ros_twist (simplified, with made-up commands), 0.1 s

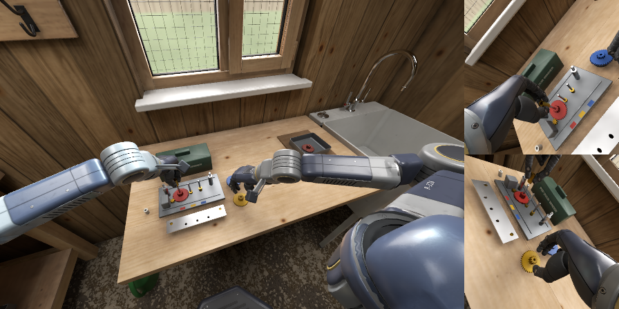R 410 -161 46, 0 0 -100, 85 52 0, 30, tips 15 24 124, 24 69 126, 6 69 125, -10 40 66, -22 39 60. L 490 52 102, 0 0 -100, -94 34 0, 5, tips 15 -35 125, 24 -55 125, 7 -54 126, -10 -42 57, -22 -41 51. Base. Head -18 43. Camera 112 -26 545, 69 -23 -69, -31 -95 0

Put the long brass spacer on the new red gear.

right_twist: {linear: {x: 0.000, y: 0.000, z: 0.000}, angular: {x: 0.00, y: 0.00, z: 0.00}}
right_gripper: {position: 0.030}
right_thumb: {thumb_x: 0.000, thumb_y: 0.000, thumb_z: 0.000}
right_index: {index_x: 0.000, index_y: 0.000, index_z: 0.000}
right_middle: {middle_x: 0.000, middle_y: 0.000, middle_z: 0.000}
right_ring: {ring_x: 0.000, ring_y: 0.000, ring_z: 0.000}
right_little: {little_x: 0.000, little_y: 0.000, little_z: 0.000}
left_twist: {linear: {x: -0.003, y: 0.002, z: -0.018}, angular: {x: 0.06, y: -0.10, z: 0.00}}
left_gripper: {position: 0.000}
left_thumb: {thumb_x: 0.000, thumb_y: 0.000, thumb_z: 0.000}
left_index: {index_x: 0.000, index_y: 0.000, index_z: 0.000}
left_middle: {middle_x: 0.000, middle_y: 0.000, middle_z: 0.000}
left_ring: {ring_x: 0.000, ring_y: 0.000, ring_z: 0.000}
left_little: {little_x: 0.000, little_y: 0.000, little_z: 0.000}
cmd_vel: {linear: {x: 0.000, y: 0.000}, angular: {z: 0.00}}
head: {pan: 0.00, tilt: 0.00}
